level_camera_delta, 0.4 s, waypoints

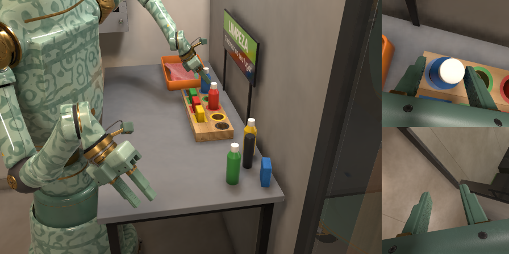R -105 549 608, 60 77 -23, 71 -64 -28, 41. L 63 661 1480, 57 82 10, 19 -1 -98, 55. Base. Camera 763, 0 52 85, 100 0 0

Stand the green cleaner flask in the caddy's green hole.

R500500500 L452428487500503500500 B500500500
